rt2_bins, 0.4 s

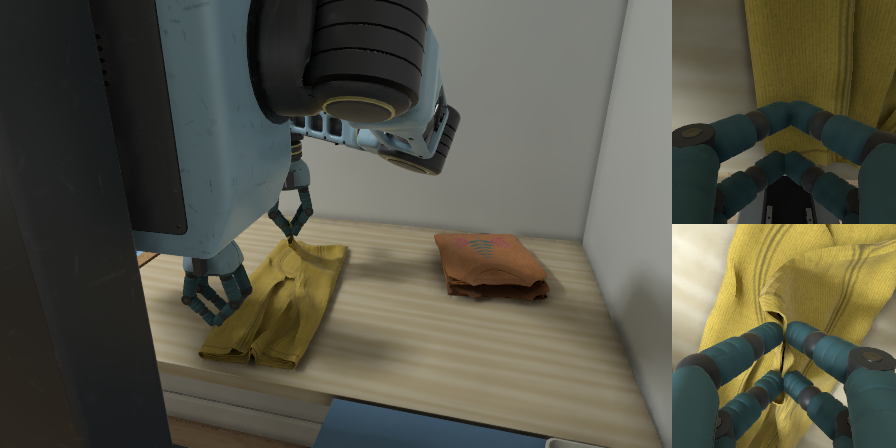R 479 8 105, 0 0 -100, 46 -89 0, 0, tips 18 -7 132, 19 8 132, -19 6 132, -19 -6 132. L 238 36 48, 0 0 -100, 8 -100 0, 0, tips 19 8 127, 19 -2 126, -19 -4 127, -19 6 127. Base. Camera -339 -333 465, 89 27 -38, 28 -96 -2

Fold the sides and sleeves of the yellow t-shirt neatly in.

0 128 115 140 129 129 119 255 128 128 128 128 128 128 128 128 128 128 128 128 128 128 128 128 128 128 244 128 143 135 128 108 141 128 108 141 128 148 141 128 128 128
